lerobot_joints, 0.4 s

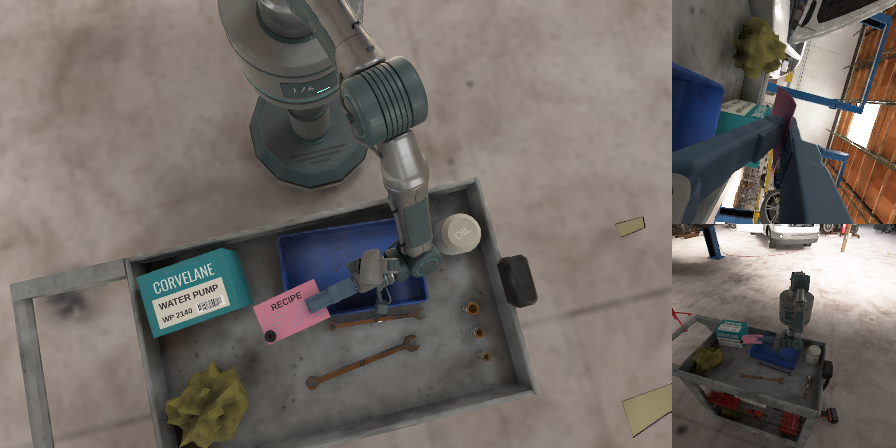R joints -12 66 80 89 -92 59, 695 -115 1050, 19 -98 4, -4 3 100, 2. Torso joints 279. Camera 648 -55 1953, -11 3 -99, 24 97 0
{"j1.pos": -11.8, "j2.pos": 66.1, "j3.pos": 80.5, "j4.pos": 89.2, "j5.pos": -92.4, "j6.pos": 58.8, "grip.pos": 2, "t1.pos": 279.2}

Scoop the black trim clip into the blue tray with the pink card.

{"j1.pos": -19.2, "j2.pos": 59.5, "j3.pos": 92.8, "j4.pos": 93.7, "j5.pos": -88.4, "j6.pos": 63.5, "grip.pos": 0, "t1.pos": 279.2}
